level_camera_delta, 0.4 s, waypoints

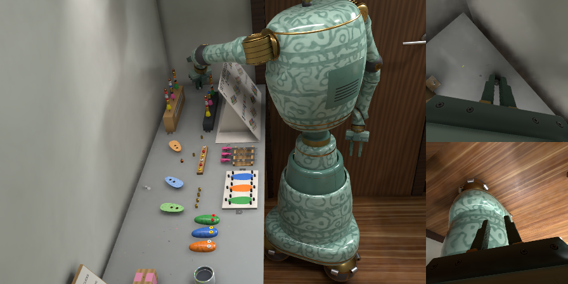R 577 1396 1809, -13 93 -35, 93 -1 -36, 30. L -193 1050 2060, -19 93 32, 87 1 49, 11. Base. Camera 1866, -6 56 82, 99 11 0

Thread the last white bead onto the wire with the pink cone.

R500500500 L501450494500502500489 B500500500
